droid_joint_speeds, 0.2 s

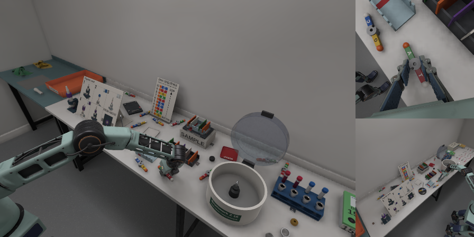R joints 40 67 -8 59 39 63 -117, 575 -350 845, 28 36 -89, 79 -62 0, 28. Torso joints 389. Base. Camera -31 -660 1687, 75 31 -58, 39 -92 2

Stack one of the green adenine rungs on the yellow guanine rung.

[-0.01, -0.13, 0.00, 0.07, -0.02, 0.04, 0.04, 0.86, 0.000, 0.000, 0.000, 0.00]
